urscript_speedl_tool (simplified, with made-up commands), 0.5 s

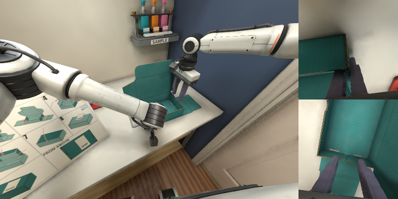R 153 368 406, -2 100 3, -46 -4 88, 44. L -44 434 310, -23 80 56, -93 0 -38, 8. Base. Head -9 45. Camera 467, 0 70 71, 100 0 0

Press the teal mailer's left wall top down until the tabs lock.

right: speedl(in_tool([0.145, 0.038, -0.050, -0.20, 0.10, -1.12]), a=5)
right: rq_move(239)
left: speedl(in_tool([0.000, 0.000, 0.000, 0.00, 0.00, 0.00]), a=5)
left: rq_move(243)
set_base([0.000, 0.000, 0.000])
set_head([0.00, 0.00])
